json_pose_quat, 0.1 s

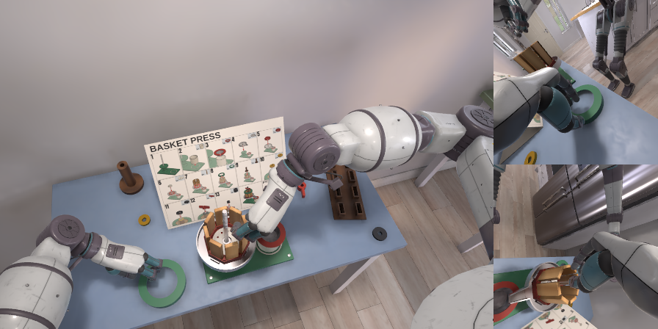R 527 57 279, 35 30 -89, -57 82 5, 17, tips 21 39 154, 30 77 154, 6 77 155. L 609 347 64, -10 -11 -99, 47 87 -14, 37, tips 21 -29 153, 30 -87 155, 6 -86 154. Base. Camera 248 231 1018, 48 -28 -83, -48 -88 3
{"right": {"position": [0.527, 0.057, 0.279], "rotation": [0.217, -0.284, 0.929, 0.093], "gripper": 0.017, "thumb": [0.021, 0.039, 0.154], "index": [0.030, 0.077, 0.154], "middle": [0.006, 0.077, 0.155]}, "left": {"position": [0.609, 0.347, 0.064], "rotation": [0.037, -0.247, -0.966, 0.065], "gripper": 0.037, "thumb": [0.021, -0.029, 0.153], "index": [0.030, -0.087, 0.155], "middle": [0.006, -0.086, 0.154]}, "base": [0.000, 0.000, 0.000]}

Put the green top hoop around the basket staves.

{"right": {"position": [0.533, 0.002, 0.279], "rotation": [0.205, -0.289, 0.931, 0.088]}, "left": {"position": [0.611, 0.352, 0.055], "rotation": [0.032, -0.278, -0.958, 0.063], "thumb": [0.022, -0.029, 0.153], "index": [0.030, -0.087, 0.154]}}
